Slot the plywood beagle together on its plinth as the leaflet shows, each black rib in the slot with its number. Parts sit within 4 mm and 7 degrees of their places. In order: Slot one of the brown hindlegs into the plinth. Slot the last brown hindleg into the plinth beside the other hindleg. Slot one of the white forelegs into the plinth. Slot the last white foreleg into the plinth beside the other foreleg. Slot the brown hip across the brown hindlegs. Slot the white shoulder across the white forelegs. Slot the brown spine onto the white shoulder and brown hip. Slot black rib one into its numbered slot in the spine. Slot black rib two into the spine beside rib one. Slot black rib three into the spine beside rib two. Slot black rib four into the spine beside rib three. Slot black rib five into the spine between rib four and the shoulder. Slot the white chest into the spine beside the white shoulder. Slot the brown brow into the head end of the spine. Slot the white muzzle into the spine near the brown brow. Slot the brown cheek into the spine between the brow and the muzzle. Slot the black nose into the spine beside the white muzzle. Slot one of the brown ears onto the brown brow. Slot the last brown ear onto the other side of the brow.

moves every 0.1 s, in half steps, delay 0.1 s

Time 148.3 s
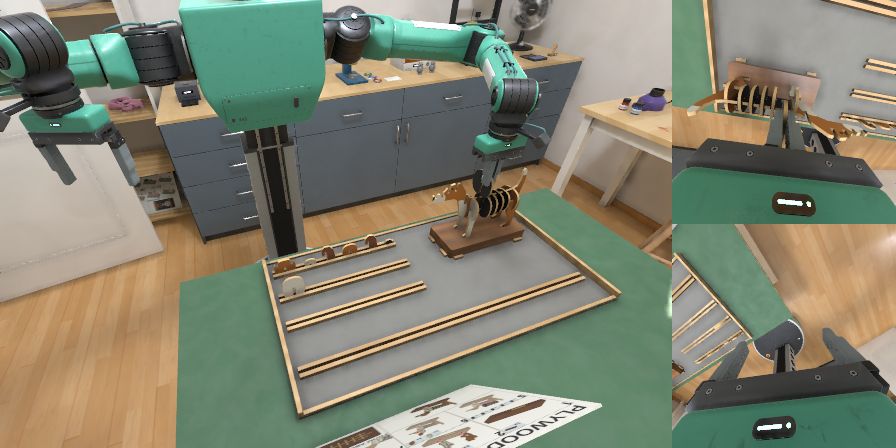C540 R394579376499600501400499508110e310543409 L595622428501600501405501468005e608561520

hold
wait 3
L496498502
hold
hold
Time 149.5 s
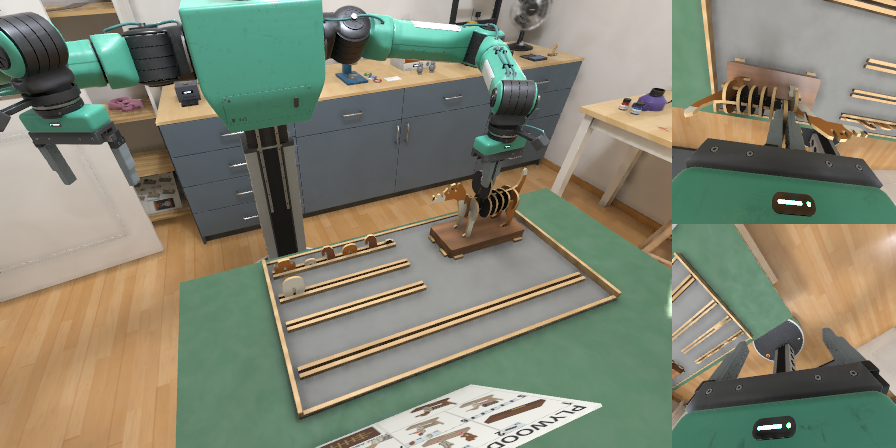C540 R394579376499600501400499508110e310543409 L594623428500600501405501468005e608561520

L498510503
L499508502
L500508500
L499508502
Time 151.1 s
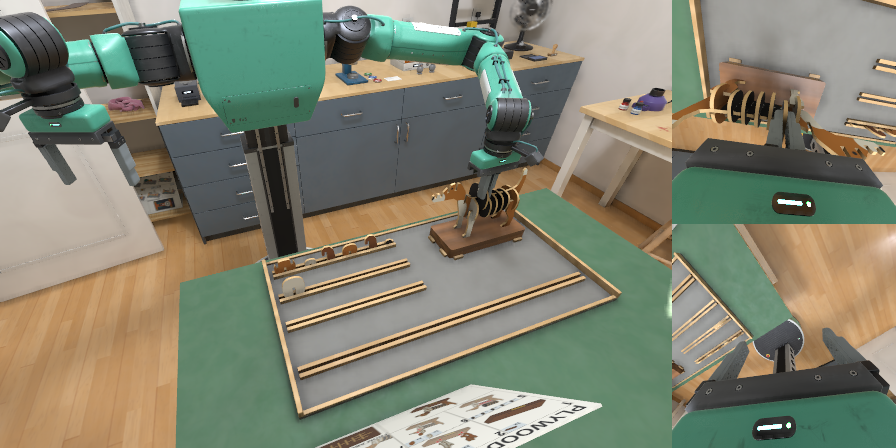C540 R394579376499600501400499508110e310543409 L594633428500600501405501468005e607563519

L499508502
L499508502
L499508502
L499508502
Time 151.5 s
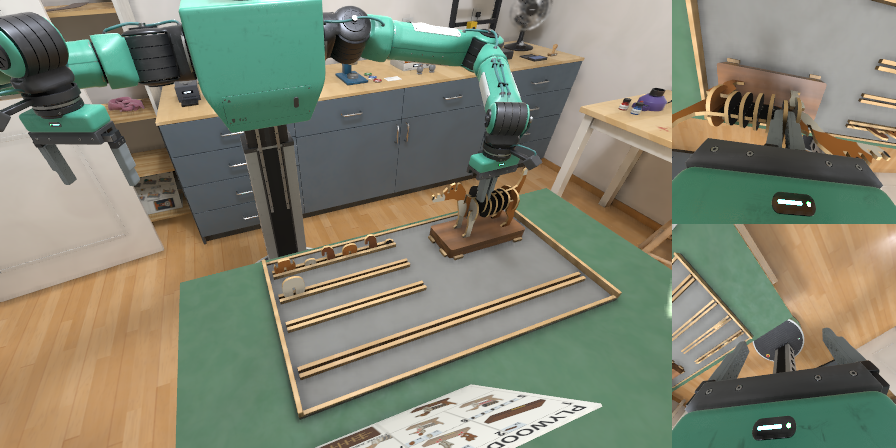C540 R394579376499600501400499508110e310543409 L594635428500600501405501468005e607564519

L499508502
L499508502
L499508502
L499510502
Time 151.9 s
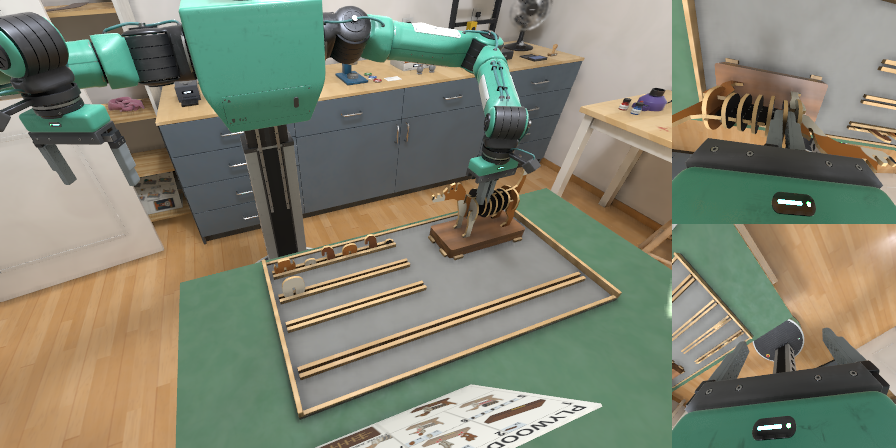C540 R394579376499600501400499508110e310543409 L594637428500600501405501468005e607565519

L499510502
L499508502
L499508502
L499508502
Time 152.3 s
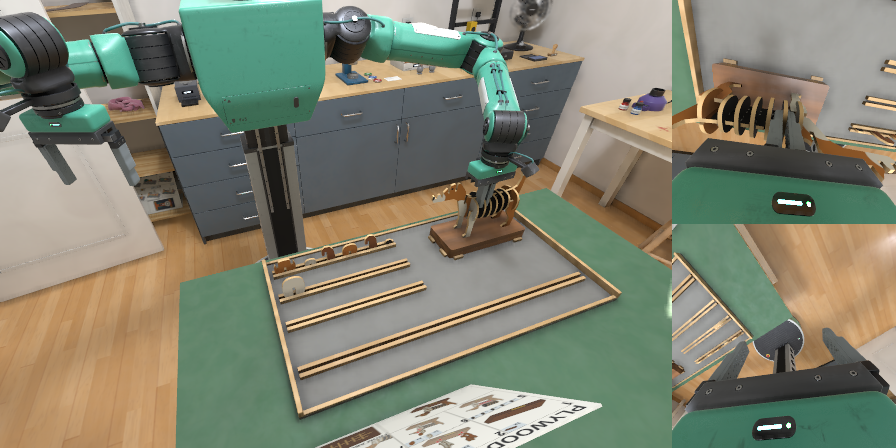C540 R394579376499600501400499508110e310543409 L594639428500600501405501468005e607565519

hold
L500500503
hold
hold
hold
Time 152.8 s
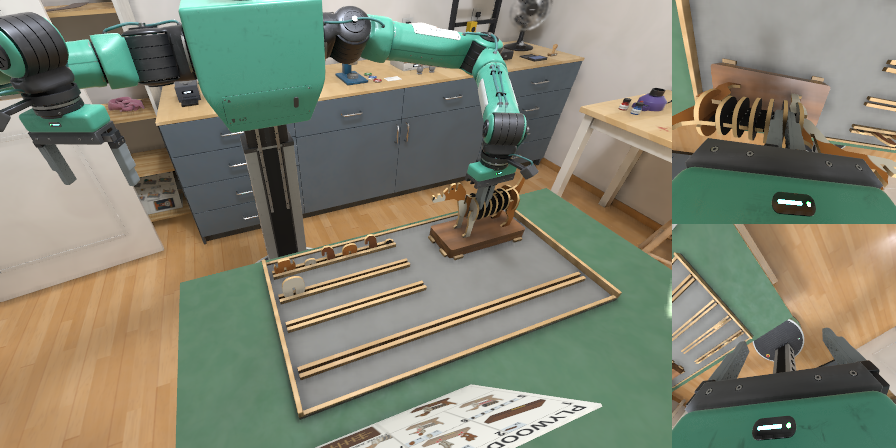C540 R394579376499600501400499508110e310543409 L594640428500600501405501468005e607566518

hold
L499500502497500500510
L499500502497500500506
L499498502500500500500
hold
L499490502
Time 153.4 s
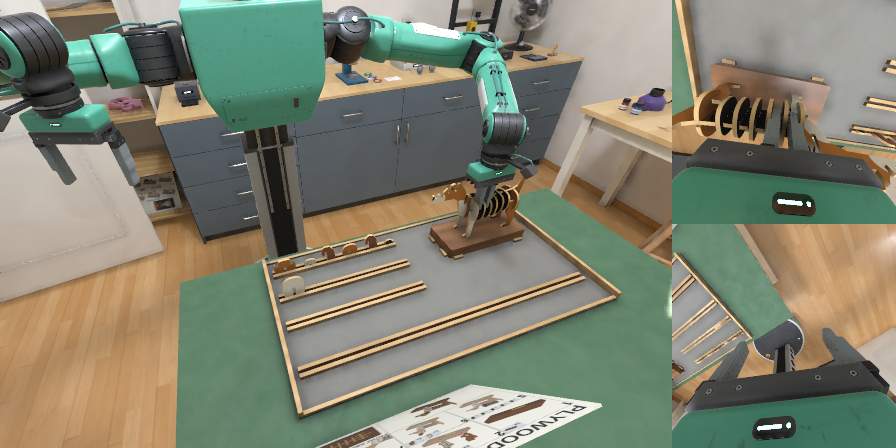C540 R394579376499600501400499508110e310543409 L594640428500600500405500468011e607566519

L499476502
L496454502
L492428501
L477412494500504500506
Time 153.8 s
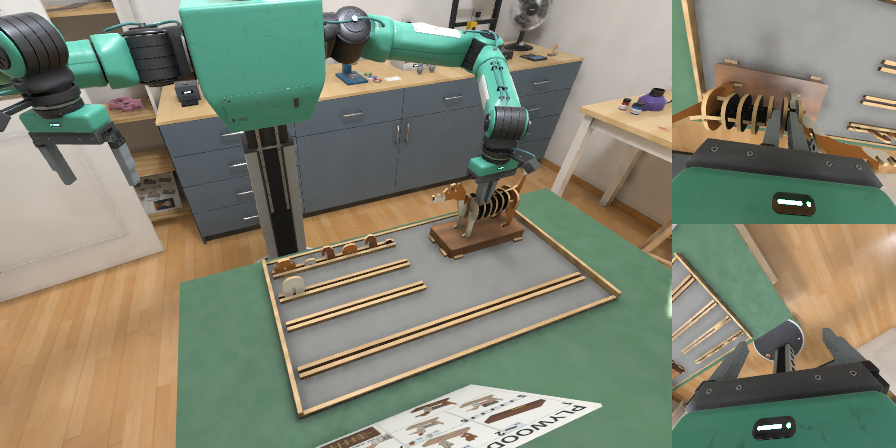C540 R395579376499600501400499508110e310543409 L594635428500600500405500468011e607564519

L453410486500512500500
L427422476500520500500
L406444467500526500500e499526430
L392468463500532500500e496532415
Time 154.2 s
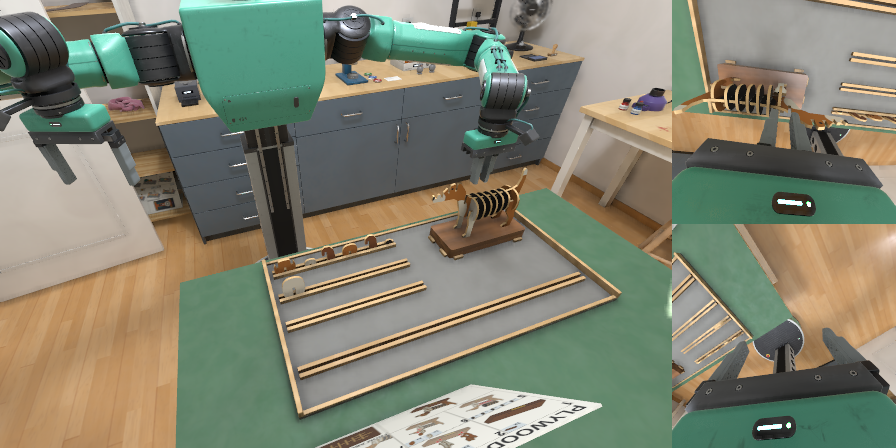C540 R394579376499600501400499508110e310543409 L584617425500600500403500476017e608564515

L386486460500538500500e491538406
L383500458500542500500
L384512459500544500500
L386520460500544500500
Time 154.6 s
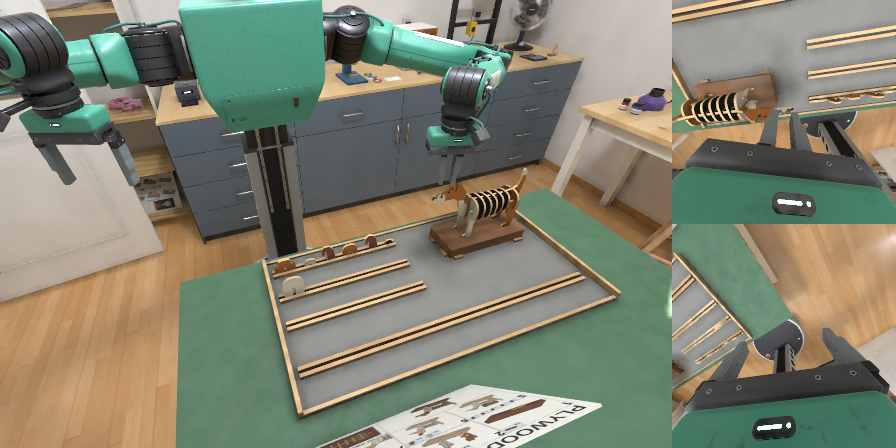C540 R394579376499600501400499508110e310543409 L557613414501600500400501508017e604575490

L386524460500544500500
L387530462500544500500
L390534461500544500500e449534403
L390536461500544500500e450508402
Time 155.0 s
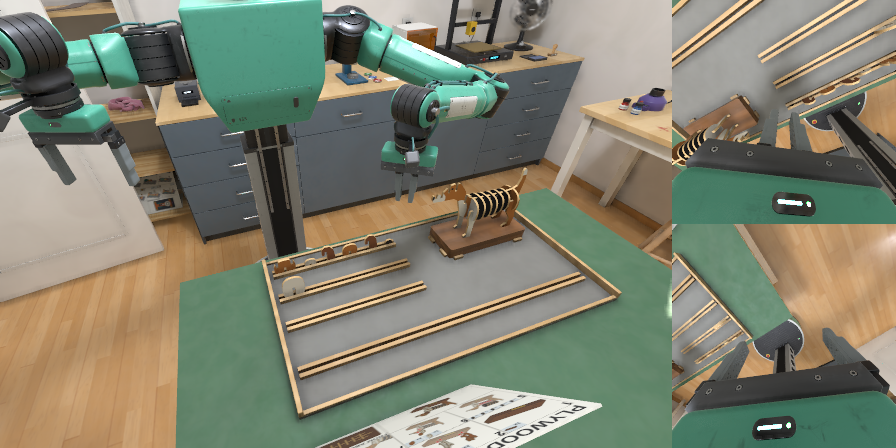C540 R394579376499600501400499508110e310543409 L534618406501600500407501537017e597582473

L392540463499544502500e447502406
L392542463499544502500
L393542461499544502500
L395544462499544502500
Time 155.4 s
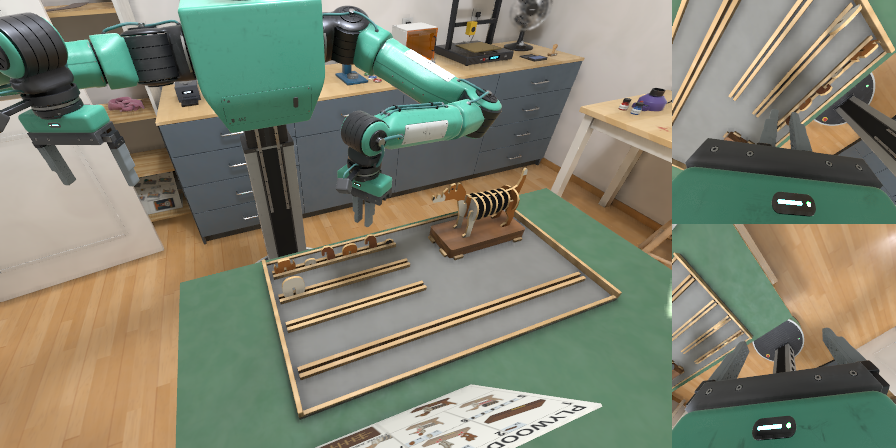C540 R394579376499600501400499508110e310543409 L510627397501600500425501566017e584585452

L396546464499544502500
L395548465500540500500
L396550464500534500500
L402548466499528502500
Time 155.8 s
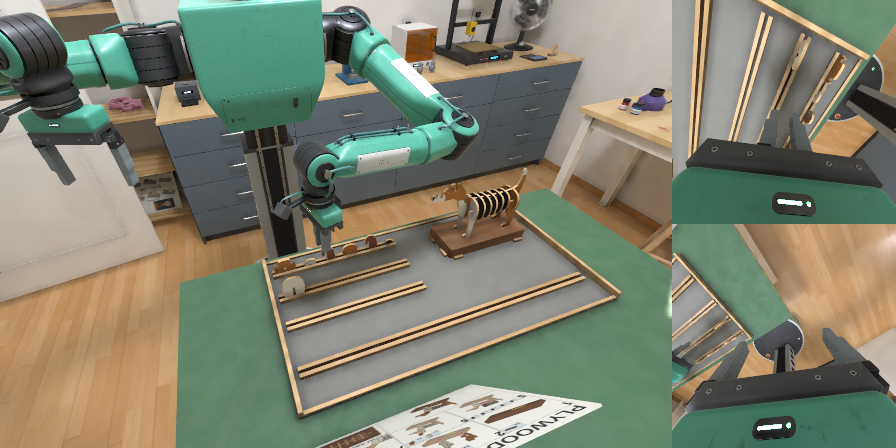C540 R394579376499600501400499508110e310543409 L483639388501600500454500589017e560592433

L417544470499522502500
L436540477499514502500
L463532489499506502500
L485526496
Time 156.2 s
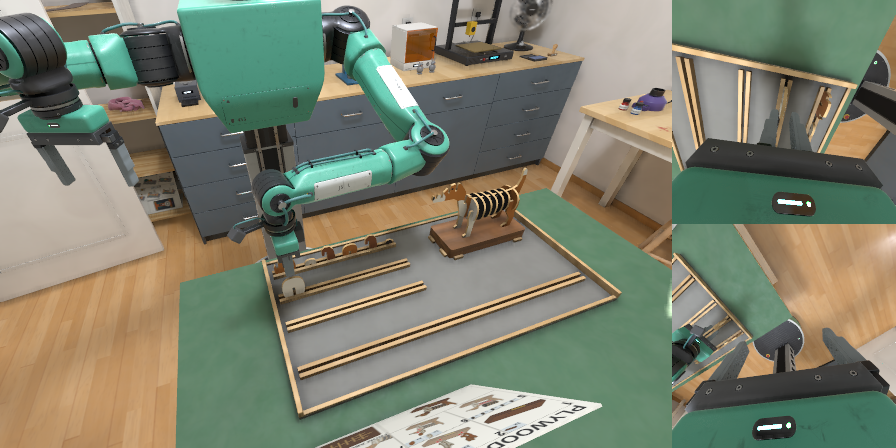C540 R394579376499600501400499508110e310543409 L467648382501600500467500594017e548595428

L498516499499500502500
L502508501
hold
hold
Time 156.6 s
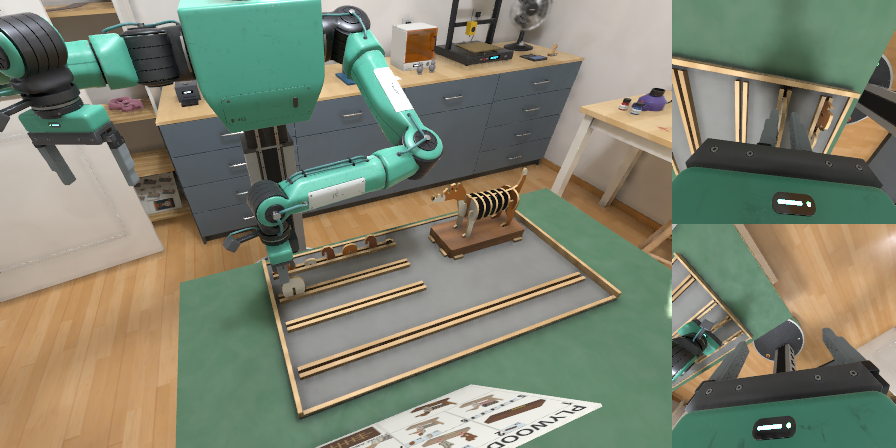C540 R394579376499600501400499508110e310543409 L465652381501600500468500595017e546596428

hold
hold
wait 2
L505498504
hold
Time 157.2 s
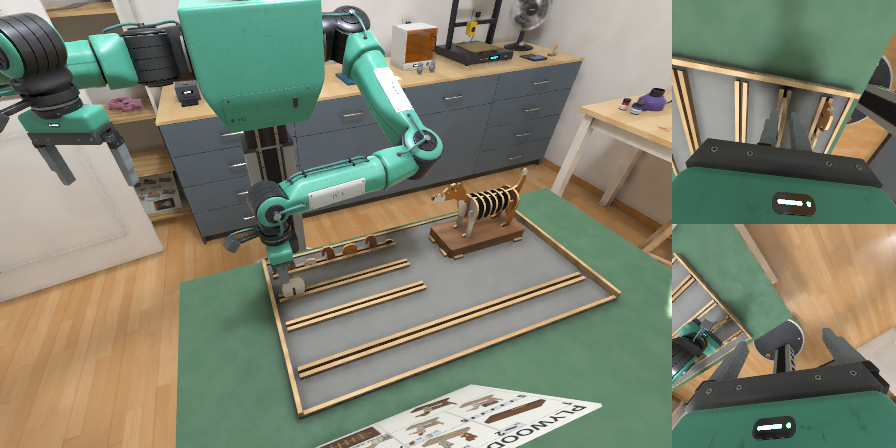C540 R394579376499600501400499508110e310543409 L465653381500600500468500595017e546597428

hold
hold
L500506503
L502516501e498500499
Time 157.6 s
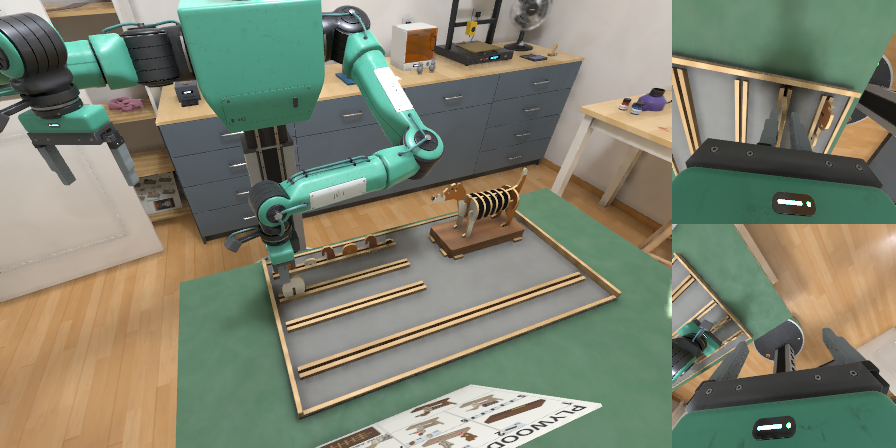C540 R394579376499600501400499508110e310543409 L465653381500600500468500595017e546597428

L503524502
L503528502
L500526503
L500520503
